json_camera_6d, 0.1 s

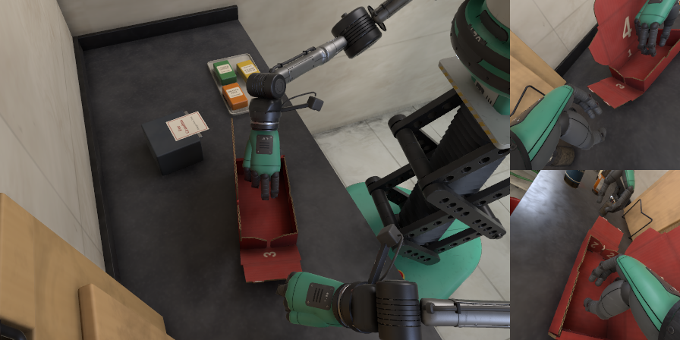R 33 33 857, 2 61 79, -7 79 -61, 30, tips 15 24 125, 24 70 126, 6 69 125, -10 40 66, -22 39 60. L 92 219 666, 6 44 90, 95 24 -18, 24, tips 15 -25 124, 23 -63 125, 6 -64 125, -10 -40 65, -22 -39 59. Base. Camera 743, 0 -61 -79
{"right": {"position": [0.033, 0.033, 0.857], "rotation": [0.998, 0.042, -0.054, -0.067, 0.788, -0.612], "gripper": 0.030, "thumb": [0.015, 0.024, 0.125], "index": [0.024, 0.070, 0.126], "middle": [0.006, 0.069, 0.125], "ring": [-0.010, 0.040, 0.066], "little": [-0.022, 0.039, 0.060]}, "left": {"position": [0.092, 0.219, 0.666], "rotation": [0.293, -0.867, 0.402, 0.954, 0.237, -0.183], "gripper": 0.024, "thumb": [0.015, -0.025, 0.124], "index": [0.023, -0.063, 0.125], "middle": [0.006, -0.064, 0.125], "ring": [-0.010, -0.040, 0.065], "little": [-0.022, -0.039, 0.059]}, "base": [0.000, 0.000, 0.000]}

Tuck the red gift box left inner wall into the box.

{"right": {"position": [0.033, 0.045, 0.861], "rotation": [0.998, 0.044, -0.051, -0.066, 0.787, -0.614], "gripper": 0.030, "thumb": [0.015, 0.025, 0.125], "index": [0.024, 0.070, 0.126], "middle": [0.006, 0.070, 0.126], "ring": [-0.010, 0.040, 0.066], "little": [-0.021, 0.039, 0.060]}, "left": {"position": [0.091, 0.231, 0.674], "rotation": [0.304, -0.863, 0.402, 0.950, 0.246, -0.190], "gripper": 0.021, "thumb": [0.015, -0.028, 0.124], "index": [0.024, -0.064, 0.125], "middle": [0.006, -0.064, 0.125], "ring": [-0.010, -0.040, 0.066], "little": [-0.021, -0.039, 0.060]}, "base": [0.000, 0.000, 0.000]}
